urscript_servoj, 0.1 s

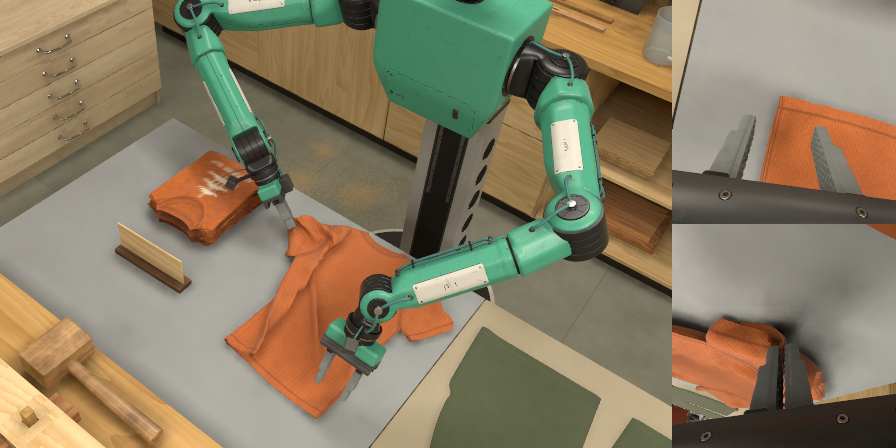R joints 65 59 -99 118 -94 40 -76, 439 -157 38, 0 58 -82, -79 -50 -35, 3. L joints 88 32 -114 80 66 -45 65, 759 195 74, 48 -7 -88, 0 -100 8, 50. Torso joints 679. Base. Camera 1434 567 1304, -60 -36 -72, -58 81 8
servoj([1.1351, 1.0250, -1.7224, 2.0562, -1.6477, 0.6995, -1.3295]) # right
rq_move(247) # right
servoj([1.5276, 0.5586, -1.9879, 1.4024, 1.1506, -0.7856, 1.1367]) # left
rq_move(140) # left
set_torso([0.679])
set_base([0.000, 0.000, 0.0000])

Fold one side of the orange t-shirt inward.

servoj([1.1452, 1.0188, -1.7273, 2.0622, -1.6755, 0.7206, -1.2950]) # right
rq_move(255) # right
set_base([0.000, 0.000, 0.0002])
